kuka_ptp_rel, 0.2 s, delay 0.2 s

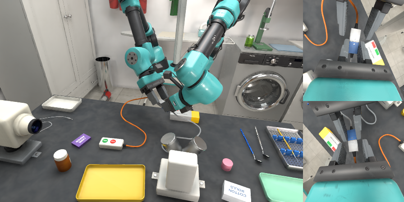R joints -15 41 119 -67 -14 -159, 641 7 130, 36 60 -72, 86 -52 -1, 46. L joints -10 55 71 24 75 63, 664 47 120, -38 -62 -69, -86 51 1, 24. Camera 1246 114 503, -82 -19 -53, -24 97 2

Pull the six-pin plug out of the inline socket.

R: GRIP(5.5)
L: GRIP(0.0)
